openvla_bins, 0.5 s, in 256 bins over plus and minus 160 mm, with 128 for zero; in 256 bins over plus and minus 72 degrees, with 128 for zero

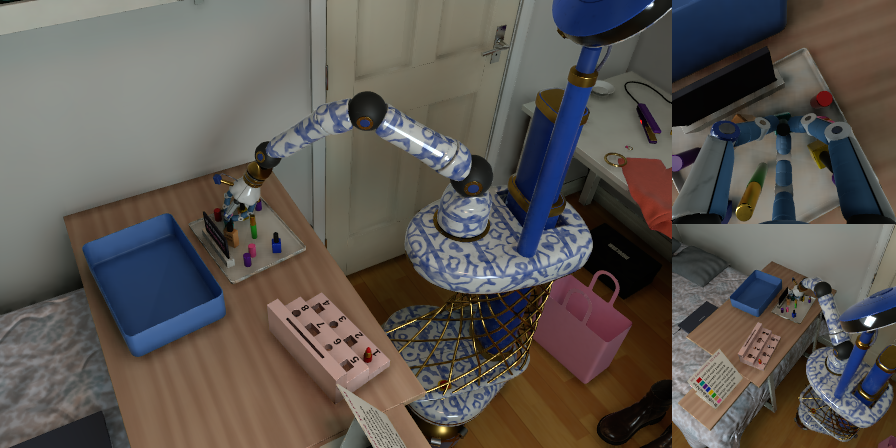R -314 -23 1843, -51 66 55, 32 -44 84, 11, tips 0 -15 144, 11 7 144, -11 6 143. Base. Camera 1326, 2 -72 -69

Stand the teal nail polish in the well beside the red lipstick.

128 110 110 128 128 128 0 128 128 128 128 128 128 128 128 128 128 128 128
